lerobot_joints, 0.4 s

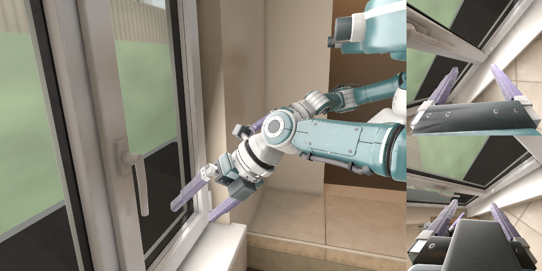R joints 68 32 -76 108 -149 44 -56, 466 35 764, 68 60 -42, -16 -44 -88, 80. L joints 75 64 -78 95 -123 51 -10, 512 314 719, 71 -1 -70, -53 -66 -53, 80. Torso joints 292. Camera 304 744 990, 38 -89 -25, -92 -38 -6
{"right_j1.pos": 68.3, "right_j2.pos": 32.3, "right_j3.pos": -75.8, "right_j4.pos": 108.5, "right_j5.pos": -148.6, "right_j6.pos": 44.4, "right_j7.pos": -56.1, "right_grip.pos": 100, "left_j1.pos": 75.0, "left_j2.pos": 64.1, "left_j3.pos": -77.6, "left_j4.pos": 94.5, "left_j5.pos": -123.2, "left_j6.pos": 50.8, "left_j7.pos": -9.6, "left_grip.pos": 100, "t1.pos": 291.7}

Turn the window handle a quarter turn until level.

{"right_j1.pos": 49.8, "right_j2.pos": 32.7, "right_j3.pos": -59.2, "right_j4.pos": 111.7, "right_j5.pos": -163.6, "right_j6.pos": 34.3, "right_j7.pos": -51.9, "right_grip.pos": 100, "left_j1.pos": 66.6, "left_j2.pos": 62.5, "left_j3.pos": -70.5, "left_j4.pos": 90.9, "left_j5.pos": -136.2, "left_j6.pos": 40.4, "left_j7.pos": 27.2, "left_grip.pos": 100, "t1.pos": 291.4}
